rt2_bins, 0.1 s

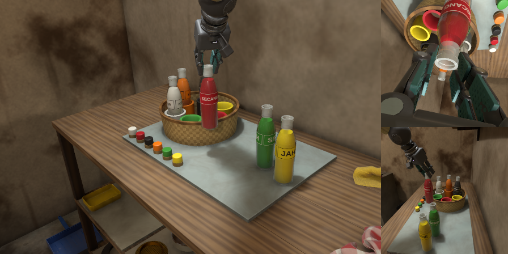R 835 -103 304, 32 47 -82, -82 57 0, 30. Camera 141 -732 581, 62 64 -45, 69 -72 -6

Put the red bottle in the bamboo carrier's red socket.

0 143 137 131 128 128 128 254
